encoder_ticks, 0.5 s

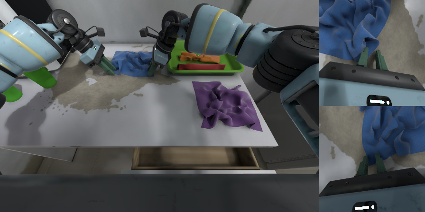R joints 129 7 -99 55 -63 65 -48, 653 42 141, -1 46 -89, 100 0 -1, 22. L joints 115 36 -72 65 -79 84 -63, 661 220 140, 0 -47 -89, -100 -1 0, 22. Torso joints 238. Base. Head 0 57. Camera 234 0 495, 54 0 -84, 0 -100 0
3517,2123,924,2674,1329,2786,1506,22,3361,2463,1232,2788,1155,2999,1327,22,238,0,0,2048,2047,2701

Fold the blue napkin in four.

3517,2123,924,2672,1329,2786,1506,22,3356,2467,1232,2795,1154,2995,1328,22,238,0,0,2048,2045,2699
